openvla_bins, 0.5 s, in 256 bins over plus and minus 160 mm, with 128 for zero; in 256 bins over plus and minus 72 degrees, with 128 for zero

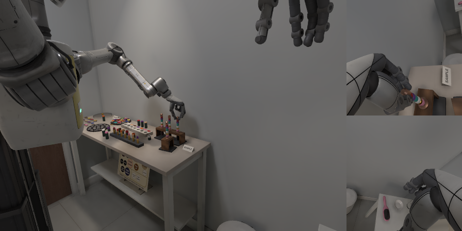R 197 -141 333, 2 96 27, 91 -13 39, 104, tips 9 -10 133, 25 112 135, 7 113 135, -11 113 131. L 25 13 1153, 1 96 28, -100 1 3, 9, tips 17 -38 133, 26 -63 135, 7 -64 135, -11 -46 61. Base. Camera 1298, -2 -96 -27

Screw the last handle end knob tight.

128 128 128 128 128 128 255 128 128 128 128 128 128 128 128 128 128 128 128 129 127 128 127 75 113 30 128 135 130 129 124 129 128 124 129 128 129 128 128 128 128
